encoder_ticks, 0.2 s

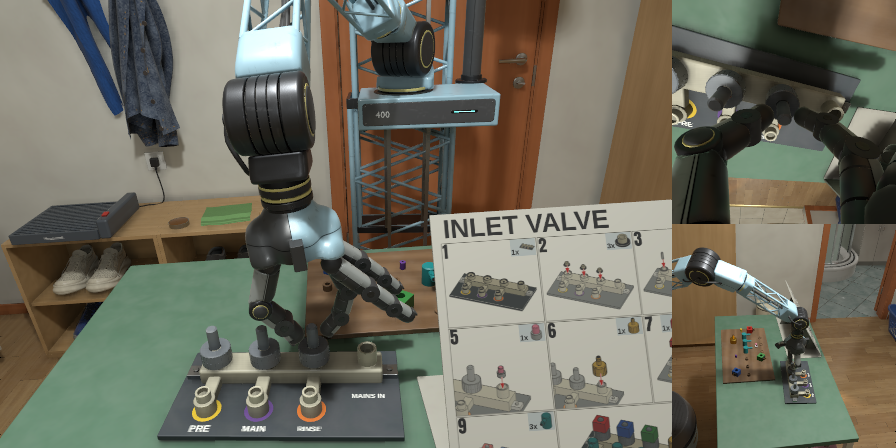R joints 27 59 27 72 -23 56 -103, 863 -158 94, -2 7 -100, -26 96 7, 21, tips 0 -23 176, 30 125 157, 0 21 178, -30 122 159. Torso joints 555. Base. Camera 1335 -63 458, -90 -10 -42, -9 99 -6
2356,2716,2351,2870,1787,2687,872,21,0,-23,176,30,125,157,0,21,178,-30,122,159,555,0,0,2048

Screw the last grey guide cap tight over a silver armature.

2375,2736,2402,2853,1726,2724,640,20,0,-23,176,30,124,157,0,20,178,-30,126,156,555,0,0,2048
